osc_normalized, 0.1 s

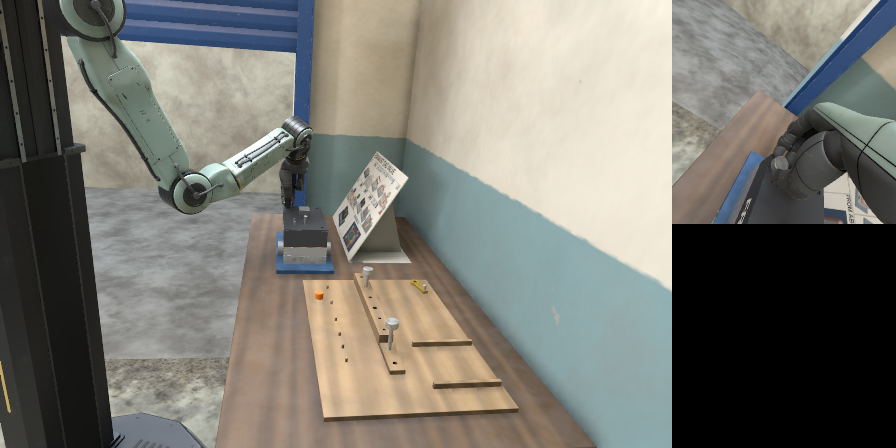R 306 521 941, 0 0 -100, -30 95 0, 16, tips 19 37 148, 31 73 149, 8 72 150, -13 48 75. Base. Camera 748 -782 1343, -20 92 -32, 97 23 7

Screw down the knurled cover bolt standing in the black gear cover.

[0.004, 0.003, -0.005, -0.007, 0.008, -0.234, 0.99, 0.000, 0.000, 0.000, 0.000, 0.000, 0.000, 0.000, 0.000, 0.000, 0.000, 0.000, -0.010, 0.000, 0.000, 0.000]
